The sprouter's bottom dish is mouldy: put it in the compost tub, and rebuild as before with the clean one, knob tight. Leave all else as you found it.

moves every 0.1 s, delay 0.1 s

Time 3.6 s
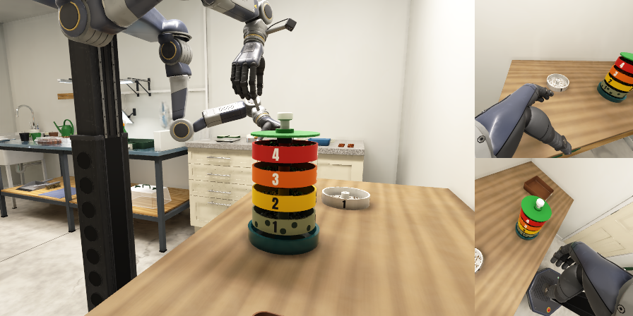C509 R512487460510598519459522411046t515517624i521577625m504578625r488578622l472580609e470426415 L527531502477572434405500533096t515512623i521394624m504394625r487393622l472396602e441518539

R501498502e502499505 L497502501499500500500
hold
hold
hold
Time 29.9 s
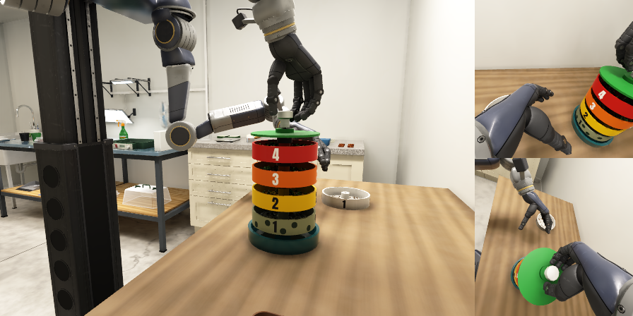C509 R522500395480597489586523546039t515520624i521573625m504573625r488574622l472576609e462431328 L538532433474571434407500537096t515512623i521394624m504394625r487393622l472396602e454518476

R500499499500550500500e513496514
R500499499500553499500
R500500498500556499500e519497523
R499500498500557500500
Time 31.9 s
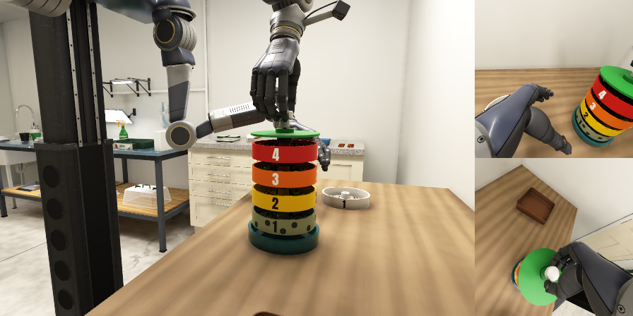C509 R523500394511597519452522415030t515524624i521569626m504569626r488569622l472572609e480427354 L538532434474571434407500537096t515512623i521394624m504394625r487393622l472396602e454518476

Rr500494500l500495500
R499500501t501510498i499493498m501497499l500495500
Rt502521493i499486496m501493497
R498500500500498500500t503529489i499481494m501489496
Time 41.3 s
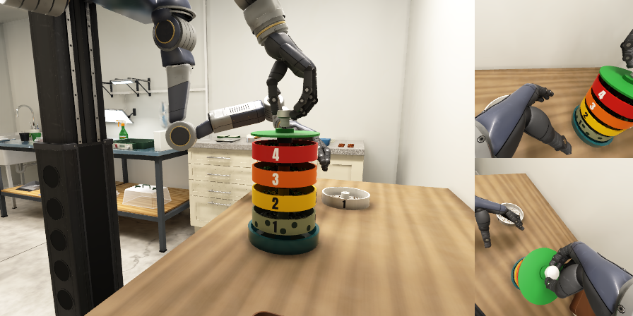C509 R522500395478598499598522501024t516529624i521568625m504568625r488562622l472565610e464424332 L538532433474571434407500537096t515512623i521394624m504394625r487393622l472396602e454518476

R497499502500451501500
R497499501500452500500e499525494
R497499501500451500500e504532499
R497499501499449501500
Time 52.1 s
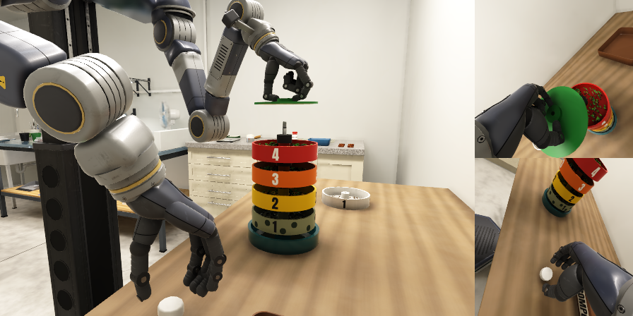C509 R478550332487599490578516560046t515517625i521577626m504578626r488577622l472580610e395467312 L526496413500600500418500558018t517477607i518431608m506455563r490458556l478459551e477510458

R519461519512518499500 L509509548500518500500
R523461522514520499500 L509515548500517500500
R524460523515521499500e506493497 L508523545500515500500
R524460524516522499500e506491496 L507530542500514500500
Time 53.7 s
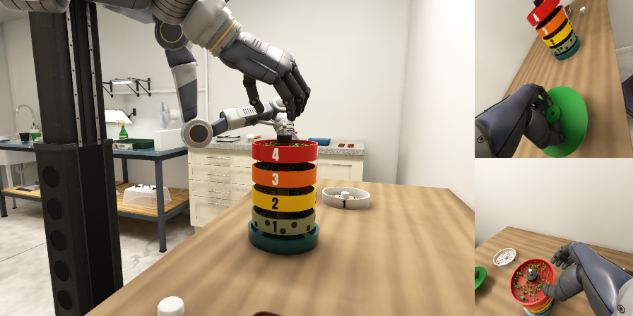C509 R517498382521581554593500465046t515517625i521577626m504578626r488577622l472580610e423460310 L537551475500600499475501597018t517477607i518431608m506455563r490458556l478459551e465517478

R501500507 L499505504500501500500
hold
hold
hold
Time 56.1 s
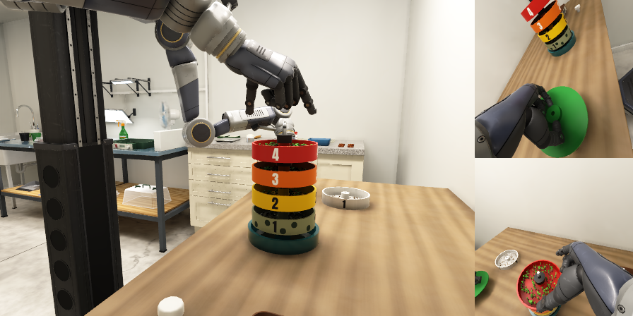C509 R519499386522581555593500463071t515488623i515605624m506543575r490540567l478539560e427463311 L538555477500600500477500597018t517477607i518431608m506455563r490458556l478459551e466516478

R501505505t500516501i500489501 L499509500
R503508508t500512500i500488500 L499516501
R503511511t500510500i500490500 L499520501
R504512512t500513500i500489500 L499518500
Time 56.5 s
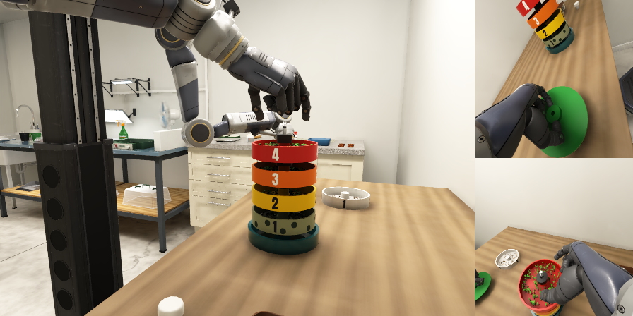C509 R520502388522581555593500463046t515506624i515591625m506543574r490540567l478539560e429465312 L538560477500600500477500597018t517477607i518431608m506455563r490458556l478459551e466517478

R503512511t500507500i500489500 L499514500
R502511509i500490500 L499510500
R501509506t500502500i500495500 L499505500
R500509504i500497500e504505503
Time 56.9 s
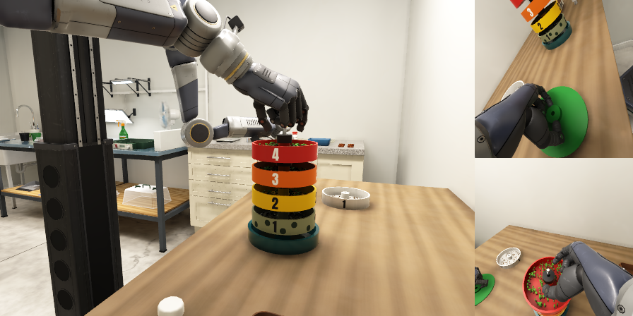C509 R521507393522581555593500463031t515515625i515578626m506543574r490540567l478539560e433470315 L538566477500600500477500597018t517477607i518431608m506455563r490458556l478459551e465517478

R500508503t500499500i500498500e502504502 L499500501
R500507502t501504499i501493499m500500499r500500499l501500499e501504502
R499505501t500501500i500499500m501500500e500503502
R499502501i500501500m501500500e500502501
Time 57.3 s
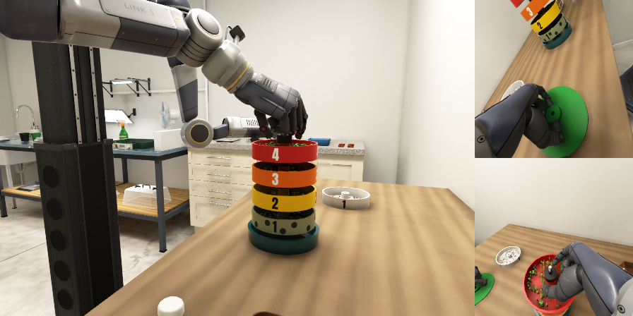C509 R522511394522581555593500463026t515517624i515573625m506543574r490540566l479539560e433473316 L538567477500600500477500597018t517477607i518431608m506455563r490458556l478459551e465517478

Rm500500501e501500500
R499500500
Rm499500500
hold
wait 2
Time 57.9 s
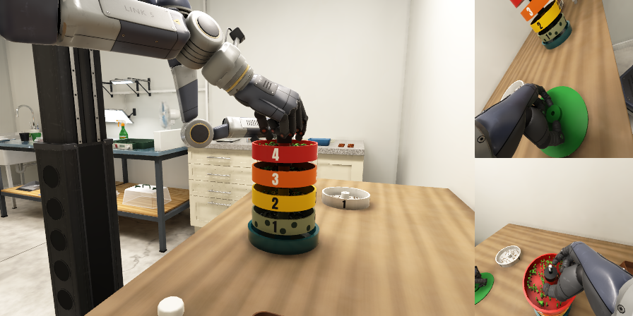C509 R522511394522581555593500463028t515517625i515576625m506543574r490540566l479539559e433473316 L538567477500600500477500597018t517477607i518431608m506455563r490458556l478459551e465517479

R499501500t500506500i500495500 Lt500494498i501507497r500499500
R499502500 Lt500499500i500502500r500499500
Ri499495500 Lt500501500i500499500r500501500
Rt500505500i499495500 Lt500503500i500498500r500501500
Rt500505500i500495500 Lt500504500i500497500
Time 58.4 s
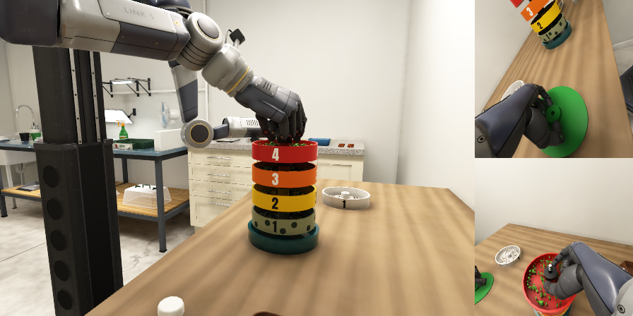C509 R522512393522581555593500463020t515523625i515571626m506543574r490540566l479539559e433474317 L538566477500600500477500597019t517477607i517430608m506455563r490458556l478459551e465517479

Rt500505500i500494500 Lt499505500i499494500m500500501r500500501l500500501
Rt500505500i500494500 Lt498506500i499492500m500501505r500501504
Rt500503499i500496499 L499499500t497506500i498492500m500501506l501502505
Rt500508498i501492498m500500498r500501498l500500499 L499494500i499494500m500500506r500501507l500501503
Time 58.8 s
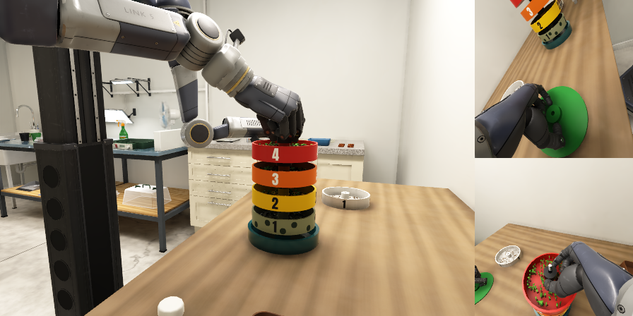C509 R522512393522581555593500463015t515526625i515568626m506543574r490540566l479539559e433474317 L538567477500600500477500597027t516483607i517425607m506456564r490459558l478459552e465517479

R499499501t501513496i502487496m500500497r500500497l500500497 L499487500t499503500i499499500m500500506l501503504
R499495501t501514496i502487496m500500497 L500477500t501499499i500502500m500500505r500500504l501502503
R499488501t502515496i502486496m500500497r500500497 L500469499m500500504r500500502l501501503
R499478501m500500497r500500497l501501498 L499465497499498501500t501498499m500500502r500500502
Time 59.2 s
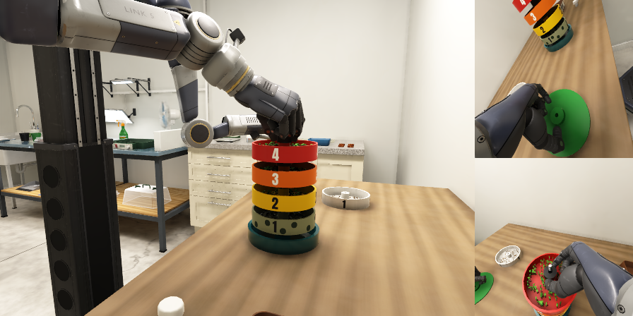C509 R522511393522581555593500463013t514527624i515566625m506543572r490540563l479539557e433473316 L538561477500600500477500597032t514486607i516421607m506456572r490460564l479462557e465517478

R499469500m500500497l501501498e508479495 L498465492498496502500t501499500
R501463496500498500500m500500497r500500497l501501498e506471492 L498468483497491504500l500500501
R503464489500496500500m500500497l500500498e500468490 L498472474495486506500
R507476475500491500500 L497474470494484507500
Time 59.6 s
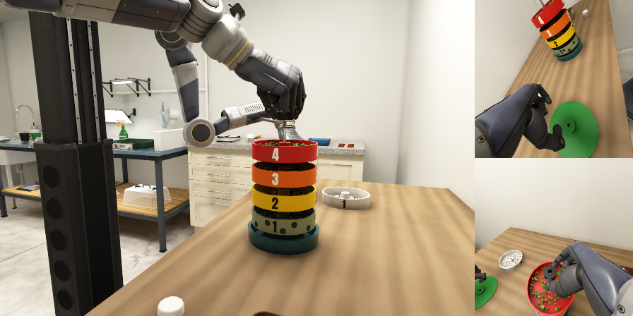C509 R522499393521581555593500464013t515527624i515566625m506543568r490540560l479540555e436465314 L538546473497600497470502595029t516484607i516422608m506456574r490460566l479461558e466517478

R513490461500486500500t501515496i502485496m500500497r500501498l500500498 L497474469494484507500l500499501
R516500453500485500500m500500497r500501498l500501498 L497474469494484506500
R516508454500486499500 L497475469494484506500
R513521462501489499500m500501498r500501499 L497475470494484507500
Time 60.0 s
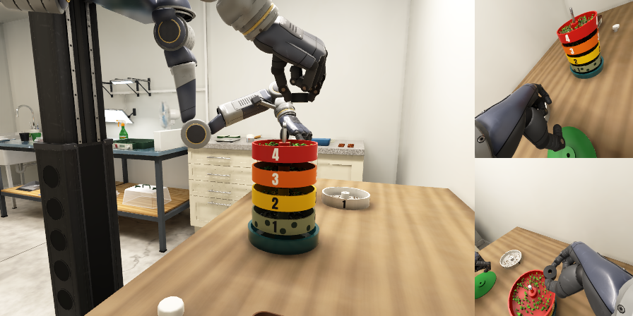C509 R527493378511581557598501481013t515527624i515566625m506544564r490541558l479540552e430454310 L537534459489599487448506585029t516484607i516422608m506456574r490460566l478461560e464517476

R509534471500492500500 L497475470494483507500
R506542479 L497475470494483507500
R504545485m500501500r499501499l500501499e501529510 L496475470494484507500
R503547488e501527511 L496475470494484507500
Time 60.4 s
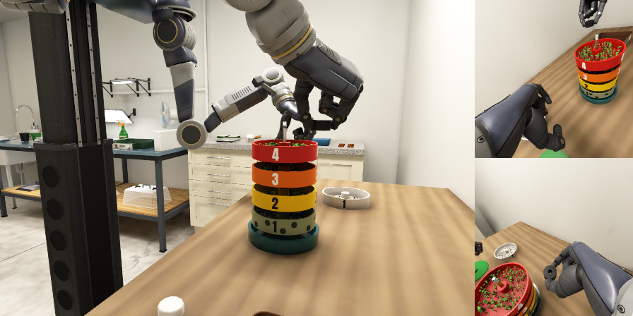C509 R532507363504581559600500493013t515527624i515566625m506544563r490541557l478541552e429466312 L536523444484595475427506569029t516484607i516422608m506456574r490460566l478461560e462517475

R503547488500500499500e502526512 L496475469494484507500
R503547487e504526514 L494476465494484506500
R504547487e506526516 L491479460494486506500
R504547488e509525517 L488485457496489505500
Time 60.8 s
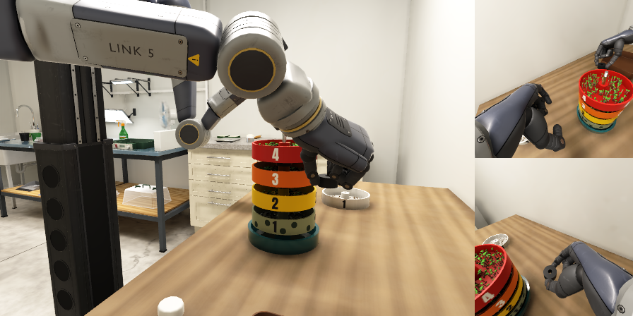C509 R534528357504581559600500493013t515527624i515566625m506545563r490542556l478542551e429478318 L534512429482591463413503548029t516484607i516422608m506456574r490460566l478461560e463517473

R504546488e511522518 L485490457497492503500
R503540489 L484495460
R502532491 L485499465
R501522495499500500500 L488501475
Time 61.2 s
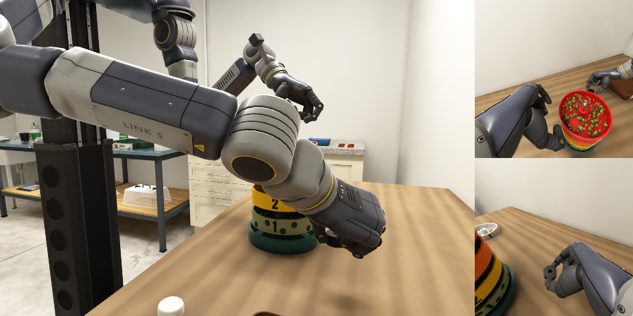C509 R536548351504581559600500493013t515527624i515566625m506545563r490542556l478542551e433488326 L528507410483588457407500538029t516484607i516422608m506456574r490460566l478461560e464517470

R501513498 L492501485
R500505499 L496500494
hold
hold
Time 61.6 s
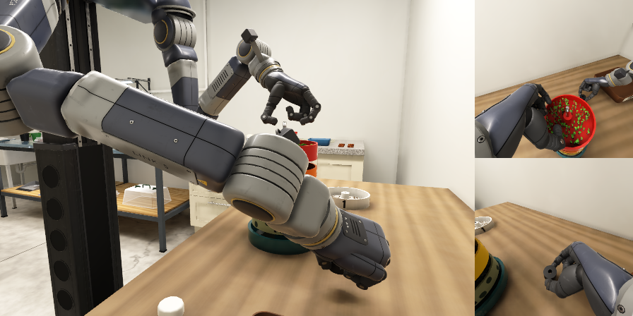C509 R537555350504581559600500493013t515527624i515566625m506545563r490542556l478542551e436491329 L525508401483588457407500538029t516484607i516422608m506456574r490460566l478461560e464516469

hold
hold
L500500502
R500498502
hold
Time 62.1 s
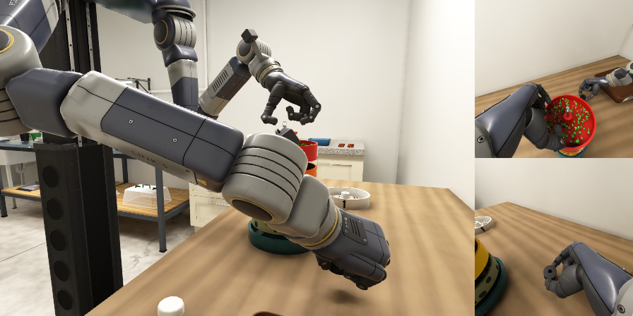C509 R537555349504581558600500493013t515527624i515566625m506545563r490542556l478542551e435491329 L525508402483588456407500538029t516484607i516422608m506456574r490460566l478461560e464516469

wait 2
Lt500501501i500498501m500500501
Lt501509508i500487505m499497511r500500504l501501501
Lt501525513i501467506m498473535r498491529l501501514
Lt500539506i504457500m498435538r495455548l497480540
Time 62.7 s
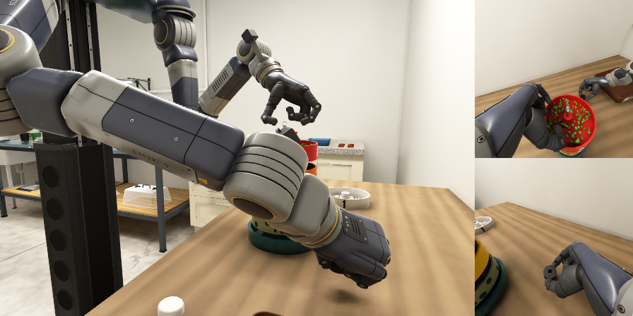C509 R537555350504581558600500493013t515527624i515566625m506545563r490542556l478542551e435491329 L525508402483588456407500538033t516486609i516419609m506456576r490460567l479461560e464516469

Lt498543492i505463494m499421522r496424538l492438539
Li504478493m500441502r498425513l489416510
Li502491496m500473494r501453494l490434488
Lm500489496r502482493l499471483
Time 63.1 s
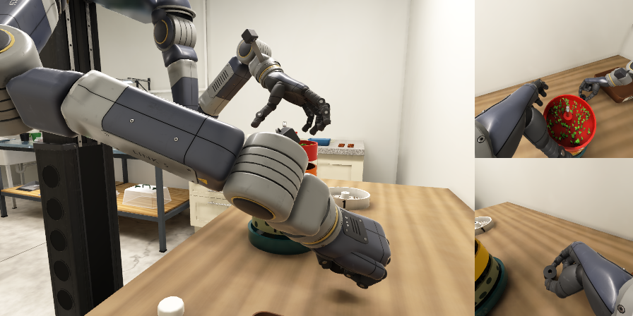C509 R537555350504581558600500493013t515527624i515566625m506545563r490542556l478542551e435491329 L525508402483588456407500538096t514528613i520373608m504381613r485393615l472408605e464516469

Lt501502497m500494497r502488494l501492492
R499501501 L498500499t500501499l502496495
R499506501 L496501495
R499512501 L494504489
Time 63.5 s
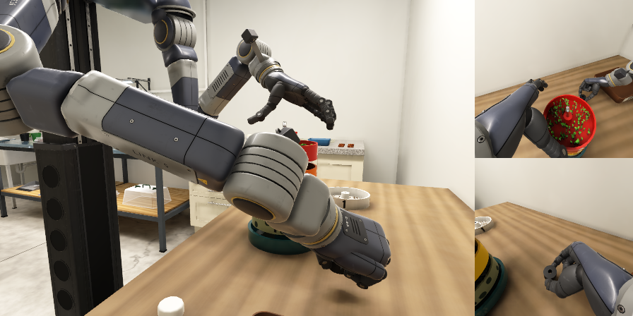C509 R537555350504581558600500493013t515527624i515566625m506545563r490542556l478542551e436491329 L525508401483588456407500538096t515536606i521370607m504370608r488371606l470377586e464516469

R499516501 L492507485l500499499
R499514501 L492511486
R500509501 L495514491
R500505501 L497515496
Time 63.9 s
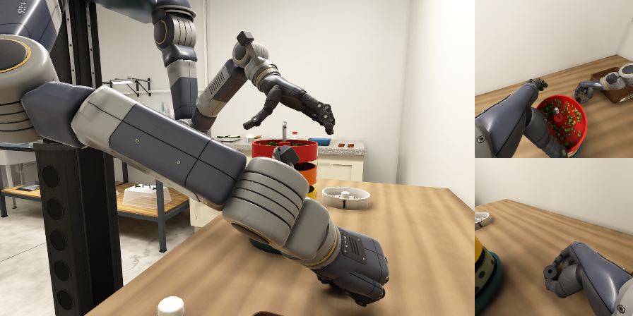C509 R537562350504581559600500493013t515527624i515566625m506545563r490542556l478542551e438493332 L522511395483588457407500538096t515536607i521370607m504370608r488369605l469375583e462517469

R499502501 L499513500
L499509501
hold
hold
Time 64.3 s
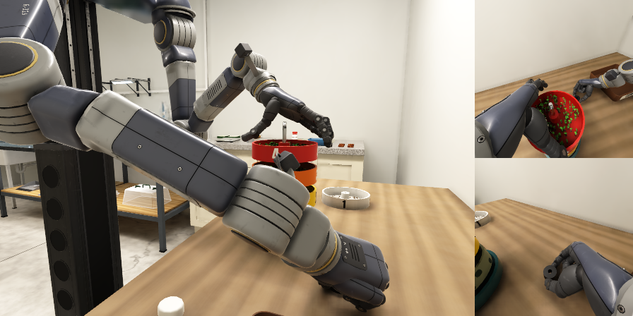C509 R537563349504581559600500493013t515528624i515566625m506545563r490542556l478542551e438494333 L522517394483588456407500538096t515536607i521370607m504370608r488369605l469375583e460517471

hold
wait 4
Rt500507498i501492498 L500501501t500493506i500509507m500508507r500509508l502507508
Rt499500500i500499500 L500502501t500488509i500512510m500512510r500513510l503510511
Rt500498500i500502500 L499502501t500489509i500512510m500512510r500513510l502510511
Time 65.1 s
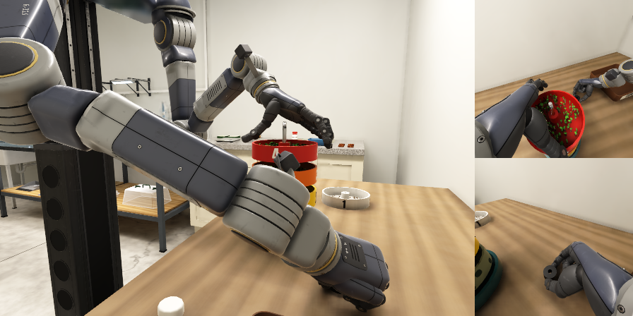C509 R537563349504581559600500493013t515527624i515566625m506545563r490542556l478542551e438494333 L522517394483588456407500538096t515536607i521372608m504371609r488370606l470376585e460517471

Rt500497500i500503500 Lt500492506i500512509m500512509r500514509l501511509
Rt500497500i500504500 Lt500503499i500507505m500512508r500512508l500511509
Rt500492500i500508500m500499503r500499502l500499501 Lt500503497i500504502m500501500r499505503l500504503
Rt499491500i500510500m500499506r501497503l501498505 Lt500498499i500505501
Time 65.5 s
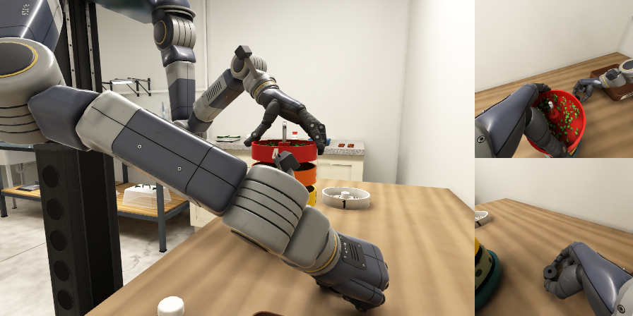C509 R537563350504581558600500493017t516525624i515568625m506545563r490542556l478542551e438494333 L522518394483588456407501537096t515529614i521382618m504384621r488387619l472390598e459517471

Rt499490500i500510500r500499506l500499503 L497501501500500501500t500493503i500504501r500499499
Rt499493500i500508500m500500506l501498506 Lt500490506i499505502m500503500r500501500l500501501
Rt499495500m500500506r500500503 Lt500490506i499506503r501501500
Rr500500502 Lt499490505i499509505m500506503r501502501l500503502
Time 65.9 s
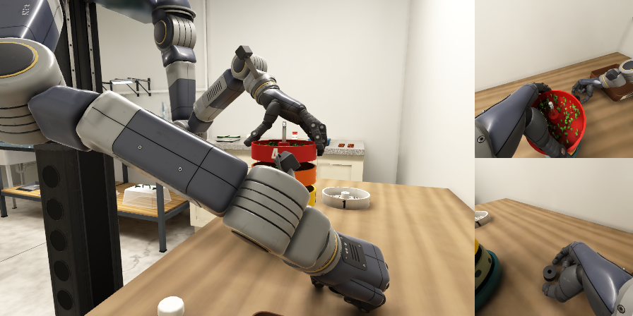C509 R537563350504581559600500493030t516516624i515578625m506544569r490540561l478540555e438494333 L522518394482588456407500537096t516527614i521383618m504383619r487387619l472391599e459517471

Rt499502500i500499500r500500504l500500502 Li499512505m500507503r501503501l500503502
Rt499509500i500493500r500500502l500500501 L500499500t497495502i499513506m500508503r501504501
Rt500514499i501488499m500500497r500501498l500501498 L500497500i499513505
Rt500515498i501487498r500500497l501501497 L499492500
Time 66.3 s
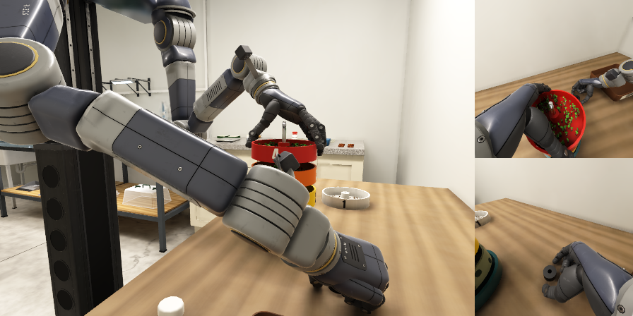C509 R537563350504581558600500493030t516516624i515578625m506544574r490540565l478539559e438494333 L522518394482588456407500537096t517523617i521382618m504383620r488387618l472394601e459517471

Rt500509498i501490498m500500497r500500497 L499484500
Rt498491501i499507501m500500502r500499503l501499503 L499473501
Rt498488501i499509501m500499503r500500504l500499503 L499463501e518493478
Rt498486501i499510501 L500457501
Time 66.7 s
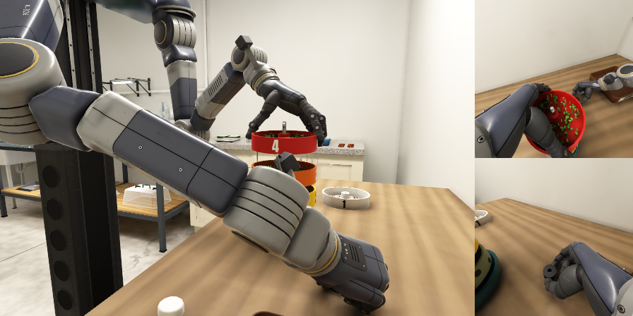C509 R537563350504581558600500493015t516527623i516569624m506544571r490540562l479540557e438494333 L522511394482588456407500537096t516524617i521383618m503384620r487387618l472395602e463517468

Rt498490501m500500502l500500501 L500457504500502500500t497495501m502507502r501503501
Rt498493500i499500500 L505465517500506500500
Rt498495500 L510475531500512500500
Rt498497500i500498500 L514486541500516500500t496497500i498511504m501508502
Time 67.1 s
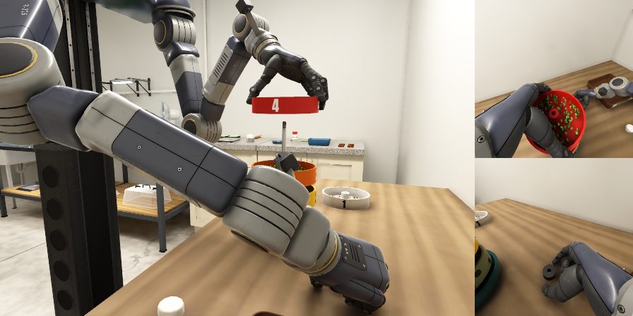C509 R537563349504581559600500493031t516515624i515578625m506544574r490540566l479539559e438494333 L522494397481588457409500541096t516523617i522383618m504384620r488387618l472395602e473512459

Rt498499500 L516495546500518500500
Rt498500500i500498500 L516501548500518500500
R499499502t498501500 L516503548500517500500
R499495502t498502500 L516506548500514500500e520496529
